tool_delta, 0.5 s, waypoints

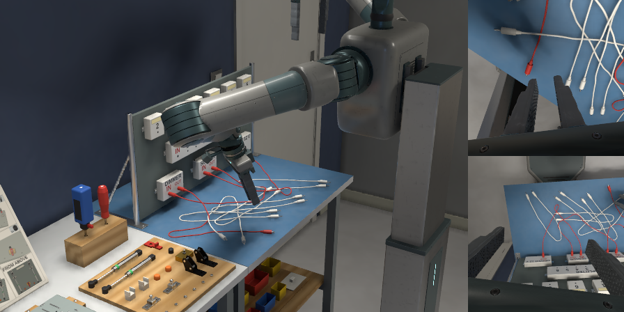R 240 442 2101, -1 100 1, -71 0 -71, 128. L 53 896 1817, 32 94 13, -35 -1 94, 26. Base. Camera 1909, 0 38 92, 100 1 0

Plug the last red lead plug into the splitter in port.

R500499500500500500500 L491466551520500553500 B500500500
